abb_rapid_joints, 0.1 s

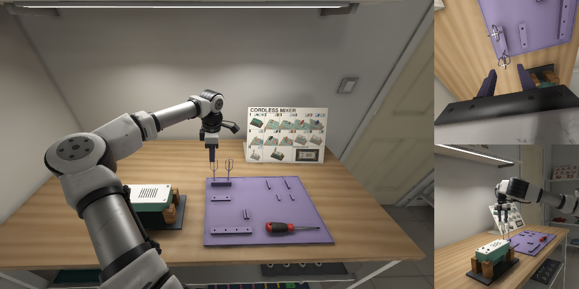R joints -35 108 89 94 72 90 45, 751 -124 199, -1 1 -100, -97 24 1, 45. Torso joints 672. Base. Camera 255 -22 629, 78 -19 -60, -24 -97 0
MoveAbsJ [-35.1,107.9,88.9,94.4,72.0,90.2,44.6], vmax, fine, tool0;
g_MoveTo 44.8;
Set_torso [672.4];
Set_base [0.0,0.0,0.0];

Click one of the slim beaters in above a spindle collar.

MoveAbsJ [-34.3,107.5,89.3,94.4,72.6,89.1,42.8], vmax, fine, tool0;
